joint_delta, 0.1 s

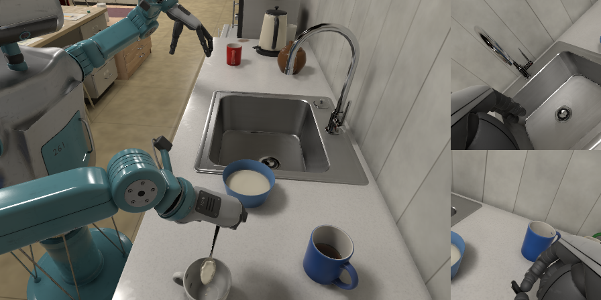R joints 130 57 -113 92 -84 49 -130, 628 -274 120, 4 41 -91, 99 -12 -1, 0, tips 18 35 107, 20 53 108, 6 38 69. L joints 122 59 -64 113 87 -104 52, 473 277 249, 0 0 -100, -100 0 0, 96, tips 15 12 123, 21 -106 124, 4 -106 125. Torso joints 217. Camera 651 -619 560, -5 79 -61, 100 8 3

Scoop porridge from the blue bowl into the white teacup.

R467546538488580460443500t500504498i500497498m500500500
